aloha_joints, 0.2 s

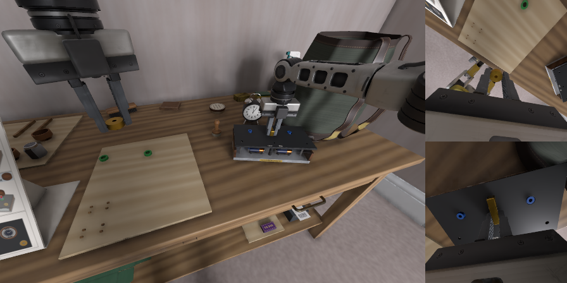R joints 102 25 -110 55 107 -85 32, 587 -215 865, 0 -1 -100, -7 -100 1, 14. L joints 122 44 -86 109 -58 107 -69, 345 164 1051, 0 0 -100, 64 -77 -1, 26. Torso joints 291. Base. Head 0 38. Camera 126 0 1177, 79 0 -61, 0 -100 0
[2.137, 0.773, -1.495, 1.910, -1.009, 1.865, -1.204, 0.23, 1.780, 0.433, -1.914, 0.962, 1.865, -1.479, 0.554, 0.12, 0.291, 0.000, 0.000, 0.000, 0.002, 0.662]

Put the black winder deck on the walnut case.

[2.138, 0.772, -1.495, 1.910, -1.009, 1.866, -1.204, 0.00, 1.764, 0.434, -1.912, 0.961, 1.861, -1.467, 0.551, 0.00, 0.291, 0.000, 0.000, 0.000, 0.004, 0.662]
